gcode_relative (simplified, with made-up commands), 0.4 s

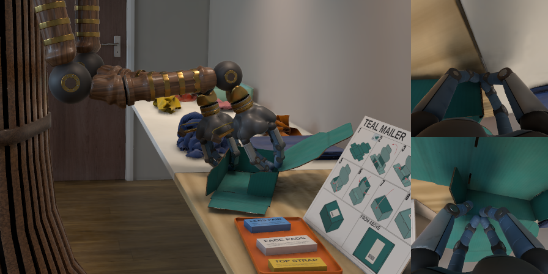R 711 -72 892, 48 13 -87, 44 82 37, 30, tips 0 -35 187, 13 0 179, -1 15 179, -11 1 178. L 562 135 821, 30 8 -95, -68 72 -15, 10, tips 0 10 172, 11 -1 172, 0 -20 173, -13 2 173. Base. Camera 738 -1822 1323, -12 97 -20, 99 13 3

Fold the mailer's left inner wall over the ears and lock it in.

T1 G91 G1 X-5.6 Y0.0 Z0.0 A0.0 B0.0 C0.0 S5.7
T1 M100 (thumb) 0.0 9.6 -3.7
T1 M100 (middle) 1.0 -1.8 -0.1
T1 M100 (ring) -2.4 1.1 1.2
T2 G91 G1 X0.3 Y-0.6 Z-0.1 A0.5 B1.7 C-1.6 S0.0
T2 M100 (thumb) 0.0 2.5 3.0
T2 M100 (index) 5.0 1.3 4.0
T2 M100 (middle) -0.1 -6.0 4.4
T2 M100 (ring) -5.2 0.2 4.2
